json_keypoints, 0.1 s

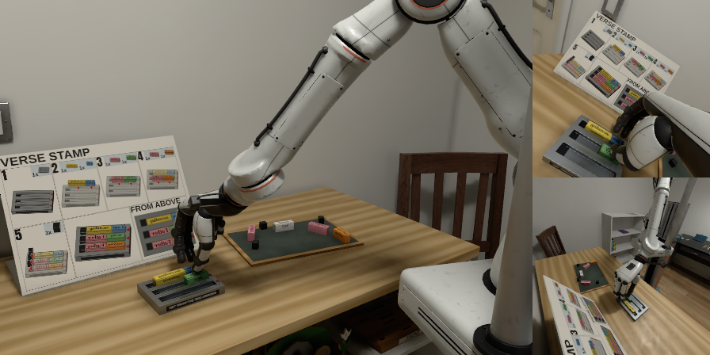R 461 519 58, 11 15 -98, 92 37 16, 23, tips 22 45 176, 34 88 178, 9 89 178, -14 58 91, -31 56 82. Camera -533 620 548, 92 -24 -29, -25 -97 2
{"arm": {"points": [448.0, 501.4, 176.5, 441.4, 511.1, 55.2, 480.5, 526.8, 61.8], "thumb": [21.6, 44.8, 176.5], "index": [34.1, 88.2, 177.9], "middle": [9.3, 89.1, 178.1], "ring": [-13.9, 57.8, 90.7], "little": [-30.8, 55.6, 82.3]}}

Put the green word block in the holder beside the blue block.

{"arm": {"points": [447.3, 501.2, 175.5, 441.0, 510.7, 54.2, 480.3, 526.5, 61.0], "thumb": [21.5, 44.8, 176.6], "index": [34.1, 88.1, 177.9], "middle": [9.2, 89.0, 178.2], "ring": [-13.8, 57.7, 93.2], "little": [-29.8, 55.6, 84.5]}}
